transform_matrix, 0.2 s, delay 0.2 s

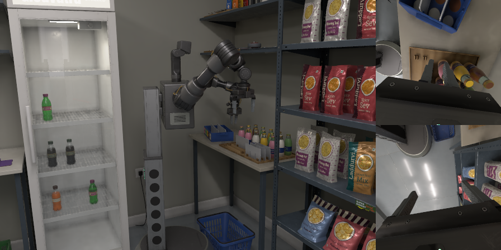R 398 -290 1203, -1 0 -100, 96 28 -1, 110. L 563 481 983, -2 14 -99, 99 17 1, 24. Base. Camera -184 -2096 1499, 14 97 -20, 99 -15 -2
right matrix: -0.279 0.960 -0.007 0.398 0.960 0.279 0.001 -0.290 0.003 -0.006 -1.000 1.203; gripper: 0.110
left matrix: -0.165 0.986 -0.015 0.563 0.976 0.165 0.139 0.481 0.139 0.008 -0.990 0.983; gripper: 0.024
base: 0.000 0.000 0.000

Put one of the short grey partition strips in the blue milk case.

right matrix: -0.279 0.960 -0.006 0.398 0.960 0.279 0.001 -0.289 0.003 -0.006 -1.000 1.203
left matrix: -0.242 0.970 -0.005 0.581 0.970 0.242 0.027 0.357 0.027 0.002 -1.000 0.966
